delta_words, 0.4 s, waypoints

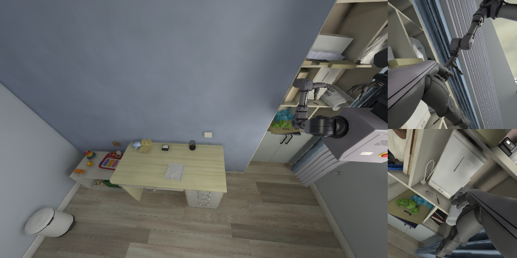R 1313 607 951, 0 100 0, 9 0 100, 96, tips 15 -12 123, 26 105 124, 5 106 125, -16 106 122, -40 102 103. L 1032 584 932, 62 75 -24, -79 61 -11, 96, tips 15 12 123, 26 -104 125, 5 -107 125, -16 -107 122, -39 -101 104. Base. Camera 2035, -2 71 70, 100 3 0

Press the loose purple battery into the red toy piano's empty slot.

L left 39 up 45 near 136 tipaway 13 cw 14 tipright 19t500500500i500498500m500500500r500499500l500498500 B500500500
